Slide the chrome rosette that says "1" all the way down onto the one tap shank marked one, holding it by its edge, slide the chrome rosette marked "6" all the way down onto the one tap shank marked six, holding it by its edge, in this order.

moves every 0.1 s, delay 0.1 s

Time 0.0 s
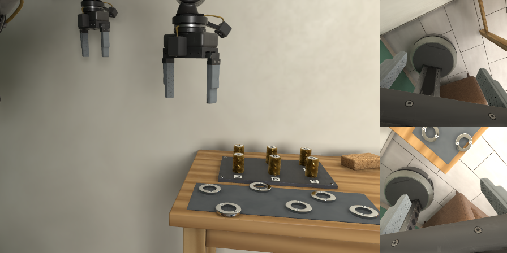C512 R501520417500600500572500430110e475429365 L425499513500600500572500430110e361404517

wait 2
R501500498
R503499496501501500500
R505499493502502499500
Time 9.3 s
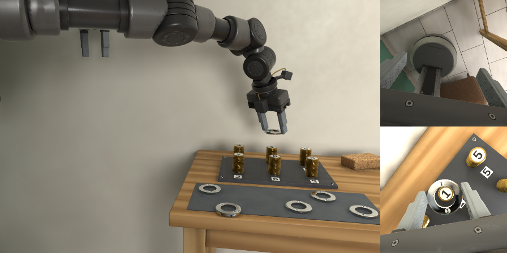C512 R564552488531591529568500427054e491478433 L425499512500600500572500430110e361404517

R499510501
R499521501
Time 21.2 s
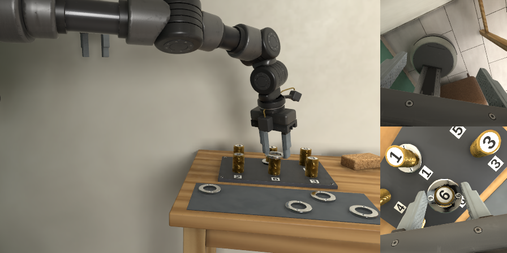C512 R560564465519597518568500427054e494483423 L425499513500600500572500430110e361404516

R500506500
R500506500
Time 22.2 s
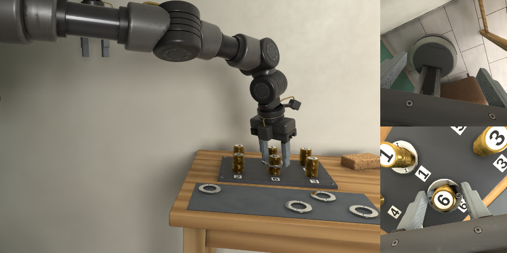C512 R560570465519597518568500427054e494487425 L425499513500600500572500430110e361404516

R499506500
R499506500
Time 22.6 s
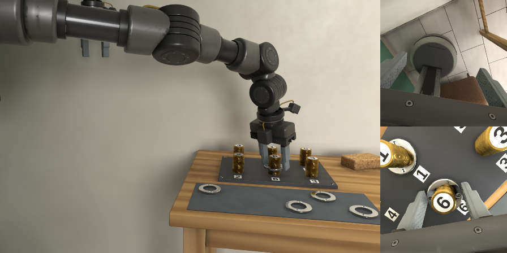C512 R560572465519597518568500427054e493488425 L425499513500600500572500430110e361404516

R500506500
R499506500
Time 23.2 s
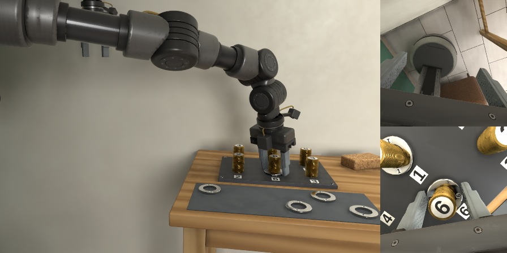C512 R560576465519597518568500427054e492492427 L425499513500600500572500430110e361404516

hold
hold
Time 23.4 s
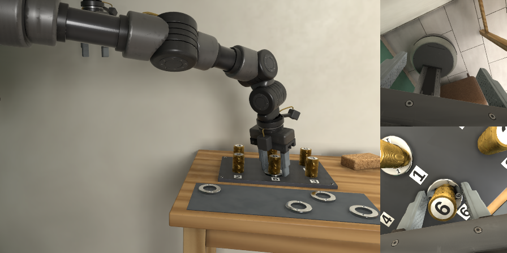C512 R560576465519597518568500427054e492492428 L425499513500600500572500430110e361404516

R500500500
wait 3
R500500500500500500514
hold
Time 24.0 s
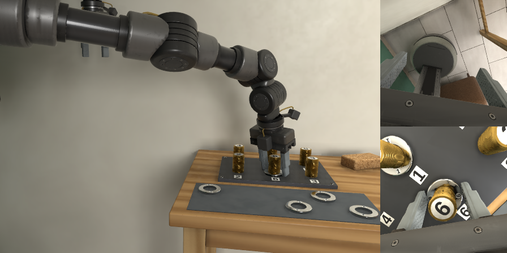C512 R560576465519597518568500427054e492492428 L425499513500600500572500430110e361404516

hold
hold
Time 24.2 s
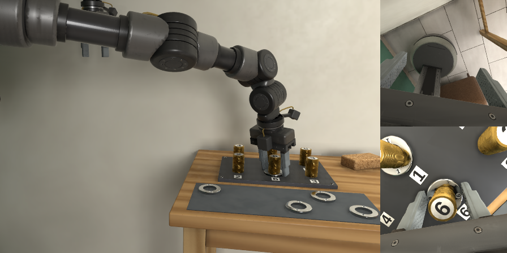C512 R560576465519597518568500427067e492492428 L425499513500600500572500430110e361404516

hold
R500490500
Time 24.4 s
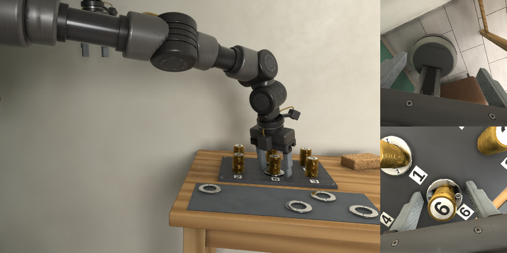C512 R560576465519597518568500427068e492492428 L425499513500600500572500430110e361404516

R499478500
R498460498
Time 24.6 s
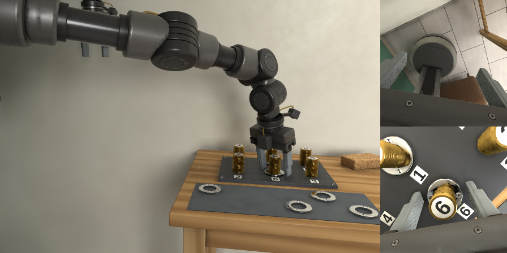C512 R560573465519597518568500427068e493489426 L425499513500600500572500430110e361404516

R495448496
R486446487
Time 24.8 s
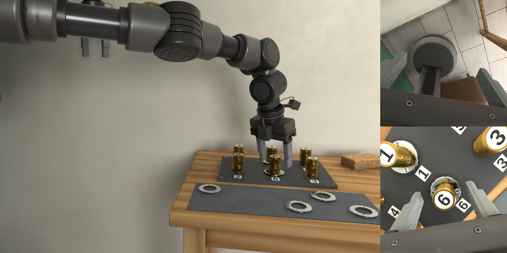C512 R560564464519597518568500427068e495483421 L425499513500600500572500430110e361404516

R475453477
R472466473
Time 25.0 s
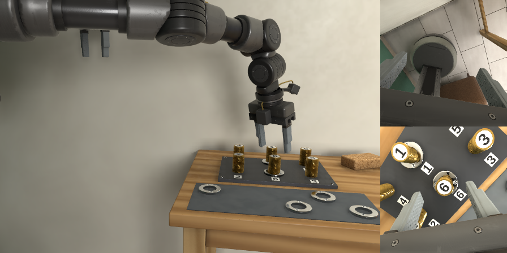C512 R556555461519597518568500427068e497477410 L425499513500600500572500430110e361404517

R476475477
R485487486
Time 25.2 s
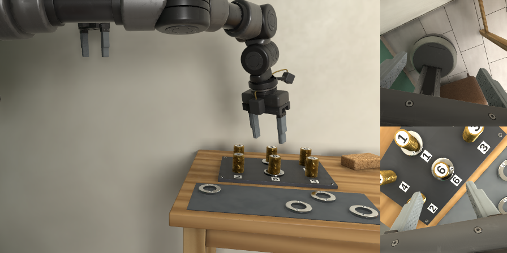C512 R551549456519596518568500427068e497474400 L425499512500600500572500430110e361404517

hold
R497500500
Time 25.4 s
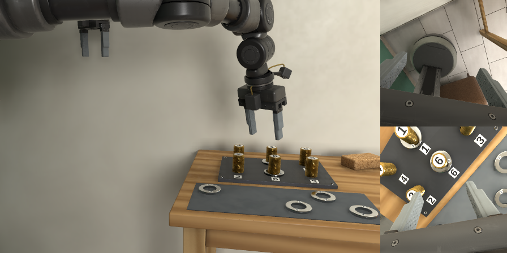C512 R549548454519596518568500427068e497474397 L425499512500600500572500430110e361404516

hold
hold
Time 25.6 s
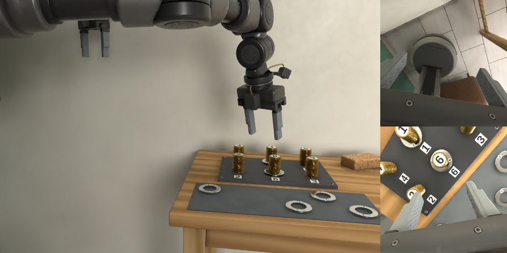C512 R549548454519597518568500427068e497474397 L425499513500600500572500430110e361404516

hold
R500500500
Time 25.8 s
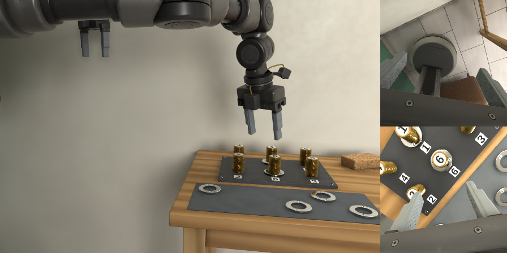C512 R549548454519597518568500427068e497474397 L425499513500600500572500430110e361404516

hold
hold
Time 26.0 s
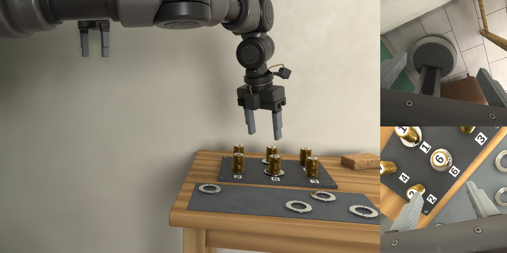C512 R549548454519597518568500427068e497474397 L425499513500600500572500430110e361404516

hold
hold
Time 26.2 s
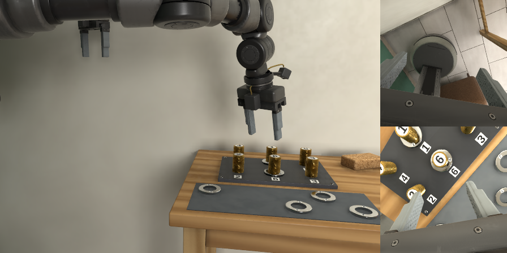C512 R549548454519597518568500427068e497474397 L425499513500600500572500430110e361404516

hold
hold
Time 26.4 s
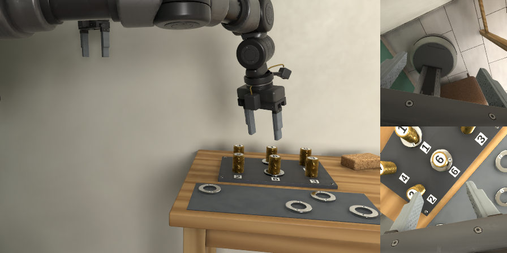C512 R549548454519597518568500427068e497474397 L425499513500600500572500430110e361404516

hold
hold
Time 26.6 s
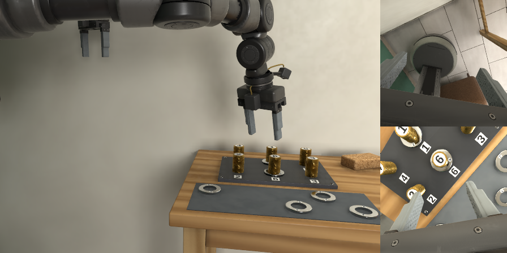C512 R549548454519597518568500427068e497474397 L425499513500600500572500430110e361404516

hold
hold
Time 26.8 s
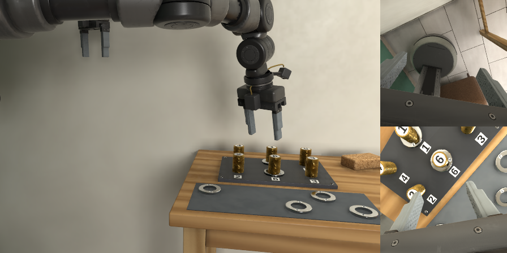C512 R549548454519597518568500427068e497474397 L425499513500600500572500430110e361404516

done
